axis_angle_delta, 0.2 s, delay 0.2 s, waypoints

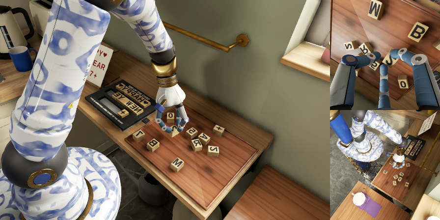R 448 -27 74, -3 -33 -94, 9 94 -33, 26, tips 0 -18 144, 21 9 146, -20 9 146. Base. Camera 20 -359 605, 57 51 -65, 69 -72 4

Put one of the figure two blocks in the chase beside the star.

position: 0.0 0.2 0.2; rotation: -0.20 0.98 0.09 0.1; gripper: 1.1; thumb: 0.0 -0.1 0.0; index: -0.8 -0.1 -0.3; middle: 0.7 -0.1 -0.2
base: 0.1 0.0 0.0
